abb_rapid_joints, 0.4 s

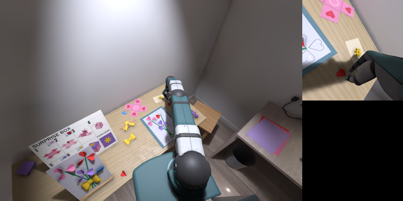R joints 18 91 32 48 -49, 686 -216 60, -39 -35 -85, 77 39 -51, 3, tips 15 34 125, 16 59 126, 6 44 74. Torso joints 818. Base. Camera 13 152 962, 61 -17 -78, -28 -96 0
MoveAbsJ [17.7,90.9,31.7,48.2,-49.0], vmax, fine, tool0;
g_MoveTo 2.6;
Set_thumb [15.2,34.0,124.5];
Set_index [16.1,59.5,125.5];
Set_middle [6.4,43.8,73.9];
Set_torso [817.9];
Set_base [0.0,0.0,0.0];

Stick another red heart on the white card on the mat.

MoveAbsJ [17.0,93.7,30.9,45.9,-50.8], vmax, fine, tool0;
g_MoveTo 2.5;
Set_thumb [14.8,33.7,123.9];
Set_index [16.0,59.6,125.6];
Set_middle [6.4,43.7,74.0];
